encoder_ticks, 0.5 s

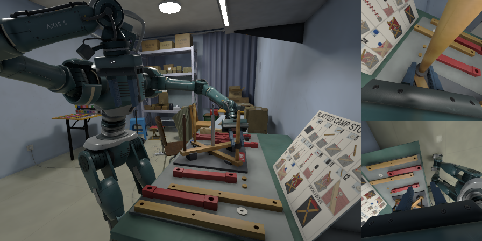R joints 115 68 -93 111 116 -100 -56, 377 -281 336, -6 18 -98, -97 -24 1, 43. L joints 83 41 -105 78 -55 31 -50, 597 120 121, 33 -65 -68, -89 -45 0, 28. Torso joints 424. Base. Camera 750 -624 375, -49 85 -19, 87 50 -3
3354,2823,994,3311,3373,907,1408,43,2997,2510,856,2938,1424,2405,1482,28,424,0,0,2048

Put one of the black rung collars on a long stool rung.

3354,2823,994,3311,3373,907,1408,43,2902,2481,890,2871,1436,2381,1402,0,424,0,0,2048
